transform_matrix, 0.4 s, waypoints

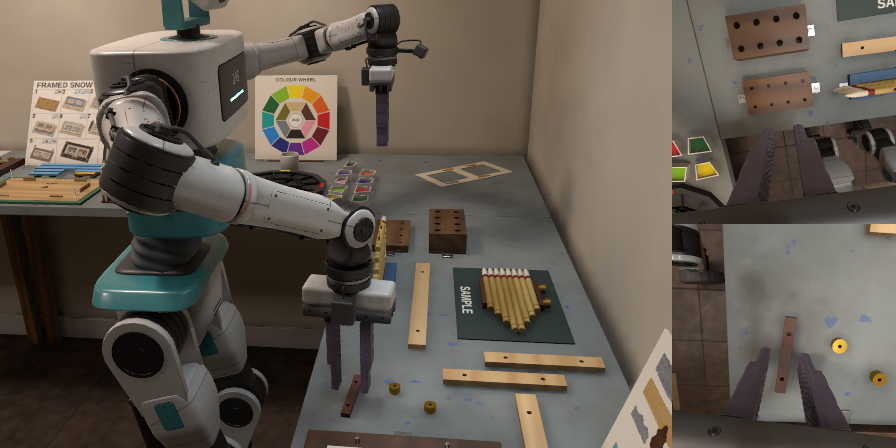R 376 -348 30, 0 0 -100, 99 -15 0, 34. L 408 269 249, 0 0 -100, -4 -100 0, 24. Base. Camera 447 -1201 628, -9 92 -37, 100 9 -3
right matrix: 0.152 0.988 0.000 0.376 0.988 -0.152 -0.003 -0.348 -0.003 0.000 -1.000 0.030; gripper: 0.034
left matrix: 0.999 -0.040 0.000 0.408 -0.040 -0.999 0.000 0.269 0.000 0.000 -1.000 0.249; gripper: 0.024
base: 0.000 0.000 0.000

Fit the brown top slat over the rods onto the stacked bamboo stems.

right matrix: 0.146 0.989 0.000 0.377 0.989 -0.146 0.005 -0.348 0.005 -0.001 -1.000 0.013
left matrix: 0.999 -0.040 0.001 0.408 -0.040 -0.999 -0.001 0.269 0.001 0.001 -1.000 0.249
